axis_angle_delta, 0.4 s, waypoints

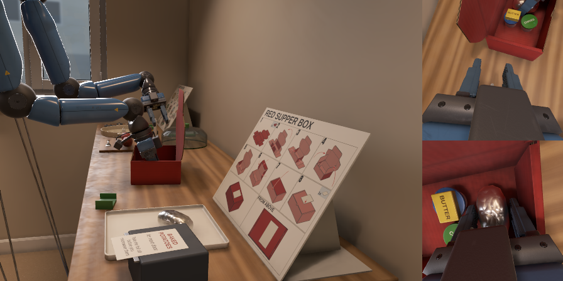R 530 -59 26, 38 0 -93, 0 -100 -1, 58. L 536 225 156, 28 -65 -70, -96 -20 -20, 40. Base. Camera 527 -1199 359, 15 97 -19, 99 -14 4

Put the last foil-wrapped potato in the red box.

right position: -0.3 -0.1 4.6
left position: 0.0 0.0 0.0
base: 0.0 0.0 0.0
